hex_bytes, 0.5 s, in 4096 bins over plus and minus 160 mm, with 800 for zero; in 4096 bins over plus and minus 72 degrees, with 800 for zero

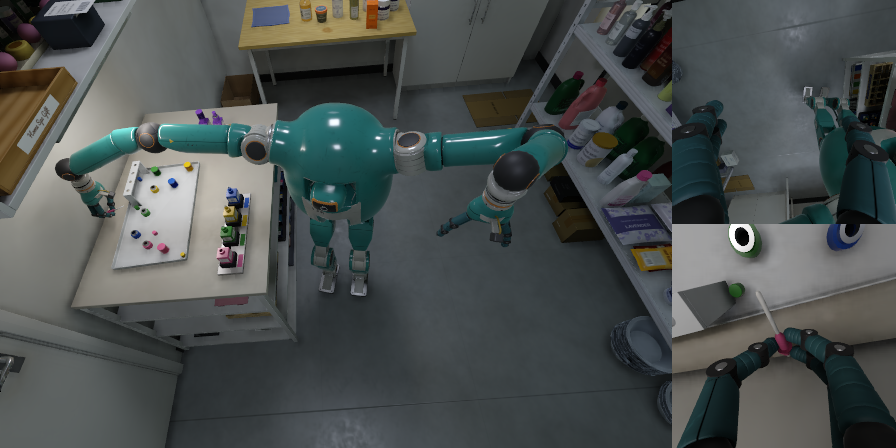R -916 955 669, -12 99 -1, -7 -2 -100, 7, tips 0 -14 145, 12 8 146, -12 14 146. L 299 681 374, 0 100 0, -99 0 15, 126, tips 0 75 145, 12 -74 147, -12 -74 147. Base. Camera 1874, -4 85 52, 100 5 0

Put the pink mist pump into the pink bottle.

91846D5887A57F663FFFF800800800800800800800800800800800800800800800000800800800800800800800800800800800800
